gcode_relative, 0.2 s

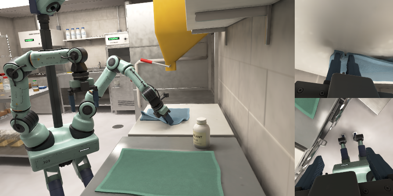R 293 48 1065, 0 0 -100, 0 -100 0, 94. L 284 532 870, 3 56 -83, -100 7 0, 17. Camera 1209 -227 1294, -81 54 -22, 56 82 -7

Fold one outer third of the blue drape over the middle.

T2 G91 G1 X-3.9 Y0.0 Z-0.1 A-0.1 B-0.1 C0.0 S12.0
